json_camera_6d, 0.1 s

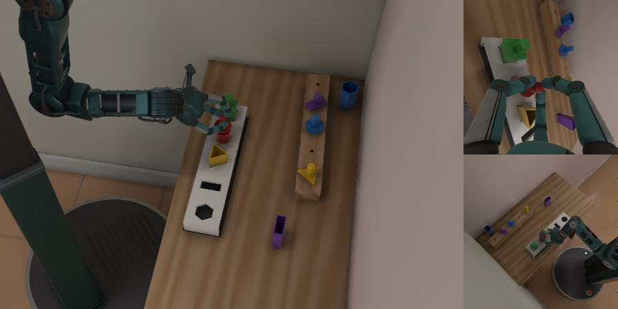R -21 -97 1663, 74 20 64, 53 41 -74, 14, tips 0 -18 152, 9 5 149, -16 9 152. Base. Camera 2247, 0 -56 -83
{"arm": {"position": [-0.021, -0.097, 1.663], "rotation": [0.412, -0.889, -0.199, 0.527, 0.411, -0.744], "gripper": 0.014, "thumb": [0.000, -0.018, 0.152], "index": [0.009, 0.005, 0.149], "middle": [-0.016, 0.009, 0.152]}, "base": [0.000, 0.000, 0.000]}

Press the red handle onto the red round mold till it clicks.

{"arm": {"position": [-0.021, -0.090, 1.674], "rotation": [0.414, -0.889, -0.198, 0.527, 0.411, -0.744], "gripper": 0.000, "thumb": [0.000, -0.011, 0.149], "index": [0.008, 0.003, 0.149], "middle": [-0.008, 0.001, 0.148]}, "base": [0.000, 0.000, -0.001]}
